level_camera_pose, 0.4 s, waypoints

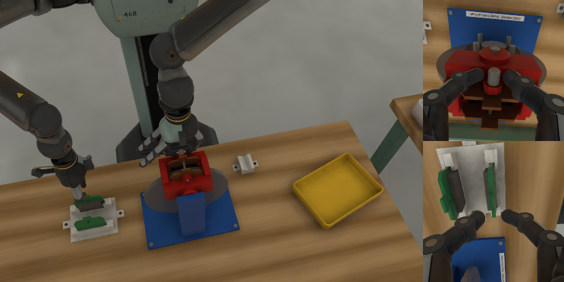R -355 948 491, 1 100 0, -23 1 97, 18, tips 0 -19 145, 23 99 132, 0 17 146, -23 99 132. L -69 803 528, -1 100 -1, 97 1 23, 22, tips 0 21 145, 23 -101 130, 0 -19 146, -23 -101 130. Base. Camera 1078, 1 82 57, 100 -1 0
R411737373501600500477501597018t500500500i500500500m500500500r500500500 L483701382499600499597501523022t500500500i500500500m500500500r500500500 B500500500

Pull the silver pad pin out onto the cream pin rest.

Ri500503497r500503497 Li500498498r500498498
